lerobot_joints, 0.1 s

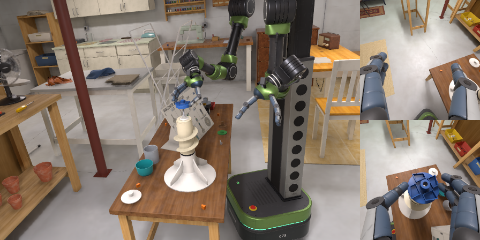R joints -38 22 98 42 -88 64, 535 241 408, 54 52 -66, 79 -59 18, 63, tips 0 -32 144, 12 51 147, -12 45 150. L joints 75 -10 139 58 -99 66, 319 552 421, 53 57 -63, 71 -70 -4, 126, tips 0 75 145, 12 -74 147, -12 -74 147. Torso joints 678. Base. Camera 712 1425 852, -11 -91 -41, -98 17 -10
{"right_j1.pos": -37.8, "right_j2.pos": 22.2, "right_j3.pos": 98.3, "right_j4.pos": 42.3, "right_j5.pos": -87.8, "right_j6.pos": 63.6, "right_grip.pos": 50, "right_thumb_x.pos": 0.0, "right_thumb_y.pos": -31.8, "right_thumb_z.pos": 144.2, "right_index_x.pos": 11.5, "right_index_y.pos": 51.1, "right_index_z.pos": 147.0, "right_middle_x.pos": -11.5, "right_middle_y.pos": 45.1, "right_middle_z.pos": 150.1, "left_j1.pos": 74.8, "left_j2.pos": -10.4, "left_j3.pos": 138.7, "left_j4.pos": 57.6, "left_j5.pos": -98.6, "left_j6.pos": 65.6, "left_grip.pos": 100, "left_thumb_x.pos": 0.0, "left_thumb_y.pos": 75.2, "left_thumb_z.pos": 145.4, "left_index_x.pos": 11.5, "left_index_y.pos": -74.1, "left_index_z.pos": 146.5, "left_middle_x.pos": -11.5, "left_middle_y.pos": -74.1, "left_middle_z.pos": 146.5, "t1.pos": 677.9, "forward.pos": 0.0, "left.pos": 0.0, "turn_left.pos": 0.0}

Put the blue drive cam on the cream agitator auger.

{"right_j1.pos": -37.9, "right_j2.pos": 21.4, "right_j3.pos": 96.4, "right_j4.pos": 42.3, "right_j5.pos": -85.7, "right_j6.pos": 61.7, "right_grip.pos": 38, "right_thumb_x.pos": 0.0, "right_thumb_y.pos": -13.2, "right_thumb_z.pos": 139.2, "right_index_x.pos": 11.5, "right_index_y.pos": 51.4, "right_index_z.pos": 147.0, "right_middle_x.pos": -11.5, "right_middle_y.pos": 16.6, "right_middle_z.pos": 146.5, "left_j1.pos": 74.8, "left_j2.pos": -10.4, "left_j3.pos": 138.6, "left_j4.pos": 57.6, "left_j5.pos": -98.6, "left_j6.pos": 65.6, "left_grip.pos": 100, "left_thumb_x.pos": 0.0, "left_thumb_y.pos": 75.2, "left_thumb_z.pos": 145.4, "left_index_x.pos": 11.5, "left_index_y.pos": -74.1, "left_index_z.pos": 146.5, "left_middle_x.pos": -11.5, "left_middle_y.pos": -74.1, "left_middle_z.pos": 146.5, "t1.pos": 678.0, "forward.pos": -0.1, "left.pos": -0.2, "turn_left.pos": 0.0}
